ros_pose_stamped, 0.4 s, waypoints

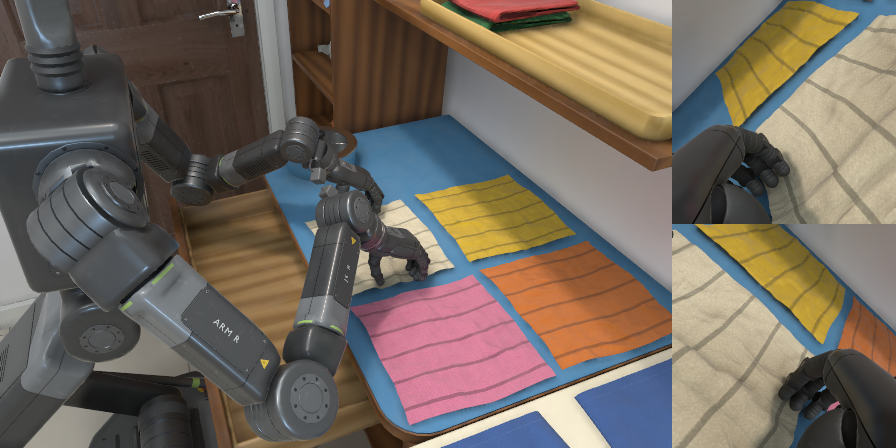R 487 -103 776, 4 1 -100, 99 11 4, 50, tips 15 17 124, 20 83 124, 4 81 125, -12 79 122, -29 80 110. L 493 102 775, 4 -1 -100, -99 16 -4, 49, tips 15 -18 124, 21 -83 124, 4 -80 125, -12 -79 122, -28 -80 110. Base. Camera 150 -773 1470, 25 75 -61, 94 -34 -3
right_pose: {position: {x: 0.4874, y: -0.1034, z: 0.7756}, orientation: {x: 0.665, y: 0.746, z: 0.015, w: 0.012}}
right_gripper: {position: 0.0502}
right_thumb: {thumb_x: 0.0148, thumb_y: 0.0168, thumb_z: 0.1238}
right_index: {index_x: 0.0202, index_y: 0.0833, index_z: 0.1244}
right_middle: {middle_x: 0.0041, middle_y: 0.0808, middle_z: 0.1248}
right_ring: {ring_x: -0.0125, ring_y: 0.0795, ring_z: 0.1221}
right_little: {little_x: -0.0285, little_y: 0.0803, little_z: 0.1099}
left_pose: {position: {x: 0.4930, y: 0.1017, z: 0.7755}, orientation: {x: -0.647, y: 0.762, z: -0.016, w: 0.014}}
left_gripper: {position: 0.0486}
left_thumb: {thumb_x: 0.0147, thumb_y: -0.0179, thumb_z: 0.1238}
left_index: {index_x: 0.0205, index_y: -0.0828, index_z: 0.1241}
left_middle: {middle_x: 0.0040, middle_y: -0.0802, middle_z: 0.1249}
left_ring: {ring_x: -0.0125, ring_y: -0.0791, ring_z: 0.1220}
left_little: {little_x: -0.0276, little_y: -0.0805, little_z: 0.1099}
base: {forward: 0.0000, left: 0.0000, turn_left: 0.000}

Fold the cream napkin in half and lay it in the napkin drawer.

right_pose: {position: {x: 0.4779, y: -0.1042, z: 0.7735}, orientation: {x: 0.665, y: 0.746, z: 0.014, w: 0.012}}
right_gripper: {position: 0.0573}
right_thumb: {thumb_x: 0.0148, thumb_y: 0.0069, thumb_z: 0.1238}
right_index: {index_x: 0.0212, index_y: 0.0798, index_z: 0.1251}
right_middle: {middle_x: 0.0041, middle_y: 0.0795, middle_z: 0.1252}
right_ring: {ring_x: -0.0127, ring_y: 0.0789, ring_z: 0.1216}
right_little: {little_x: -0.0279, little_y: 0.0823, little_z: 0.1094}
left_pose: {position: {x: 0.4833, y: 0.1014, z: 0.7734}, orientation: {x: -0.647, y: 0.762, z: -0.015, w: 0.014}}
left_gripper: {position: 0.0553}
left_thumb: {thumb_x: 0.0148, thumb_y: -0.0091, thumb_z: 0.1246}
left_index: {index_x: 0.0204, index_y: -0.0800, index_z: 0.1253}
left_middle: {middle_x: 0.0040, middle_y: -0.0792, middle_z: 0.1249}
left_ring: {ring_x: -0.0121, ring_y: -0.0788, ring_z: 0.1218}
left_little: {little_x: -0.0274, little_y: -0.0823, little_z: 0.1094}
base: {forward: -0.0002, left: 0.0000, turn_left: 0.000}
